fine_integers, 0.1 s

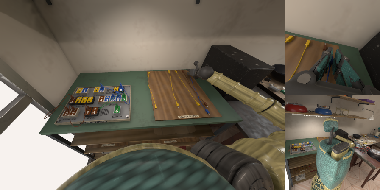R 652 -708 55, 79 -35 -50, -41 -91 0, 11. Base. Head -22 46. Camera 125 -33 527, 64 -26 -72, -38 -93 0
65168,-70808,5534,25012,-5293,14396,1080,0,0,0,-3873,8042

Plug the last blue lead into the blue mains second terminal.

65019,-70106,10586,24938,-5184,14636,0,0,1,2,-3847,8044
